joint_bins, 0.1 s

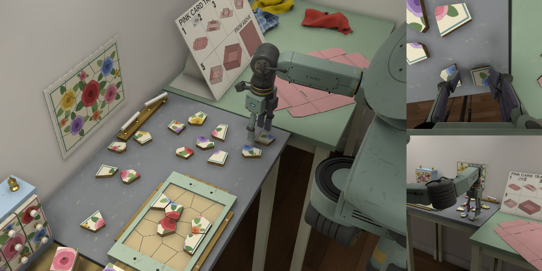R joints 103 98 -79 113 -78 96 22, 538 -311 46, 0 1 -100, -18 -98 -1, 59. Torso joints 568. Base. Camera 176 680 976, 36 -65 -67, -88 -48 -1

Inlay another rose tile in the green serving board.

129 128 128 128 128 128 127 126 128 128 128 128
